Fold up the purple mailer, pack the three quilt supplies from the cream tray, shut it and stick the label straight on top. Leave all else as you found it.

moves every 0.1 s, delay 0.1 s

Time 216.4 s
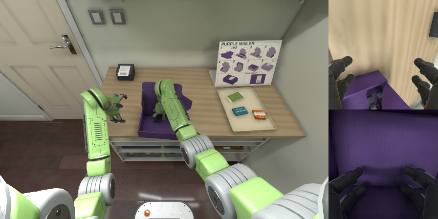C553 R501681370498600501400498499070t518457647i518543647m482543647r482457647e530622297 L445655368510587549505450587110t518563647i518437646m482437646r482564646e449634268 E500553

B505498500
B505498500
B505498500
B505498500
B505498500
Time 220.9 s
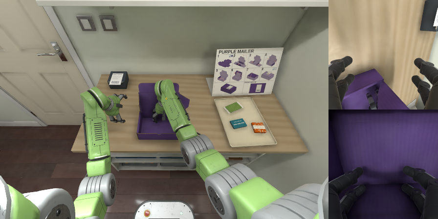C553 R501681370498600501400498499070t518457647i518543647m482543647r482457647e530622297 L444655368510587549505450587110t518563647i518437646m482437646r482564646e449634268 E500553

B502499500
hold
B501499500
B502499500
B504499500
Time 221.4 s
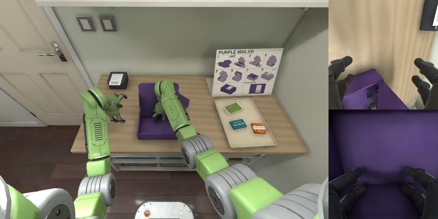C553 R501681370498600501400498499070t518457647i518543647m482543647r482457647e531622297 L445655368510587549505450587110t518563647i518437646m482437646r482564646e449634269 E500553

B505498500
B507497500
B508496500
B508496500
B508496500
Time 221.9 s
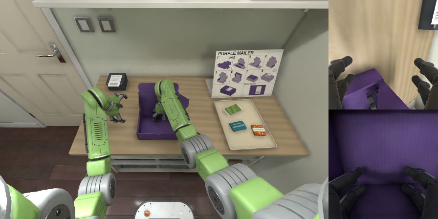C553 R501681370498600501400498499070t518457647i518543647m482543647r482457647e531622297 L445655369510587549505450587110t518563647i518437646m482437646r482564646e449634268 E500553

B509496500
B510496500
B509496501
B508496501
B508496500
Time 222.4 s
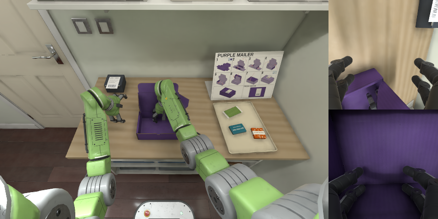C553 R501681370498600501400498499070t518457647i518543647m482543647r482457647e530622297 L445655368510587549505450587110t518563647i518437646m482437646r482564646e449634268 E500553

B507497500
B506497500
B505498500
B504499500
hold
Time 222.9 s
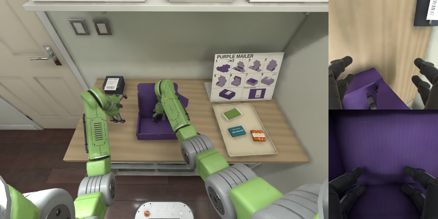C553 R501681370498600501400498499070t518457647i518543647m482543647r482457647e530622297 L444655368510587549505450587110t518563647i518437646m482437646r482564646e449634268 E500553

B501499500
B501499500
B503498500
B505498500
B506497500
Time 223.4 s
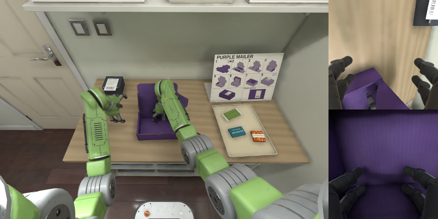C553 R501681370498600501400498499070t518457647i518543647m482543647r482457647e531622298 L445655369510586549505450587110t518563647i518437646m482437646r482564646e449634269 E500553

B507497500
B508496500
B509496500
B509496500
B509496500
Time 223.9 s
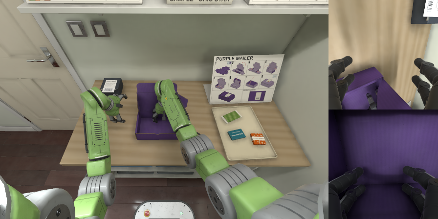C553 R501681370498600501400498499070t518457647i518543647m482543647r482457647e530622297 L445655368510587549505450587110t518563647i518437646m482437646r482564646e449634268 E500553

B508496500
B507497501
B506497501
B505498500
hold
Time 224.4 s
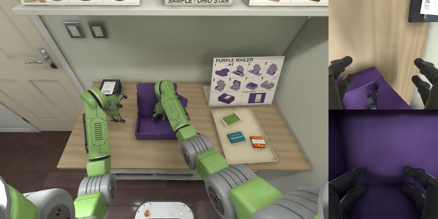C553 R501681370498600501400498499070t518457647i518543647m482543647r482457647e530622297 L445655368510587549505450587110t518563647i518437646m482437646r482564646e449634268 E500553

hold
hold
hold
hold
hold
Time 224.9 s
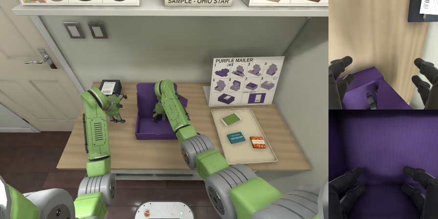C553 R501681370498600501400498499070t518457647i518543647m482543647r482457647e531622298 L445655368510587549505450587110t518563647i518437646m482437646r482564646e449634269 E500553

R501481488t500496500i500503500m500503500r500496500
R501463477i500504500m500504500
R505459473
R513465474r500498500
R526474479498501499500
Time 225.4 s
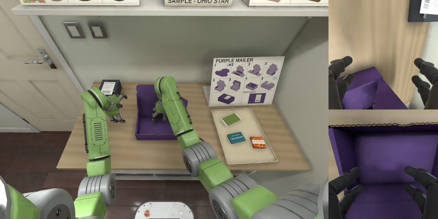C553 R502667361498600502400498499077t518453647i518546647m482547647r482454647e532624292 L445655368510587549505450587110t518563647i518437646m482437646r482564646e449634269 E500553

R539483484498501498500
R547491489498501498500
R550495492
R551498494
R552499495499501499500
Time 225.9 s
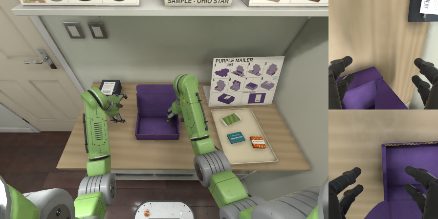C553 R524661355499600501400499501077t518453647i518547647m482547647r482453647e541624284 L445655369510587549505450587110t518563647i518437646m482437646r482564646e449634269 E500553

R551500499499506499500
R550501504500512499500
R550503509500518499500
R549504513500522500500
R548504514500524500500
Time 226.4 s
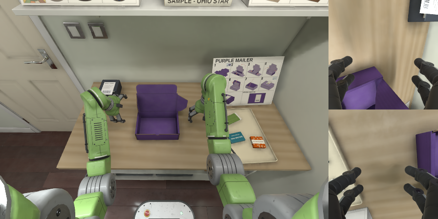C553 R552662357499600500402499522077t518453647i518547647m482547647r482453647e551624284 L445655369510587549505450587110t518563647i518437646m482437646r482564646e449634269 E500553

R548503514500525499500
R547502514500525499500
R548502513501524499500
R548503513501524499500
R548503514501525499500
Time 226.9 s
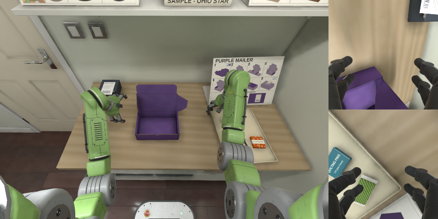C553 R578664365499600500422500563077t518453647i518547647m482547647r482453647e561624292 L444655368510587549505450587110t518563647i518437646m482437646r482564646e449634269 E500553

R547503514501525499500
R545502513501524499500
R537501511501519499500
R526501507501514499500
R513500503501507499500
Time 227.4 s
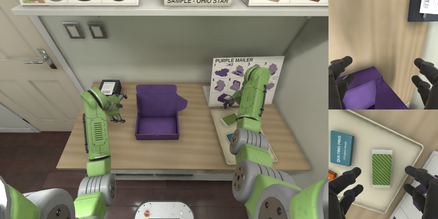C553 R601666373500600499455500589077t518453647i518547647m482547647r482453647e573618301 L444655368510587549505450587110t518563647i518437646m482437646r482564646e448634268 E500553

Re502485501
R499498499
hold
R499499499500500500500
hold
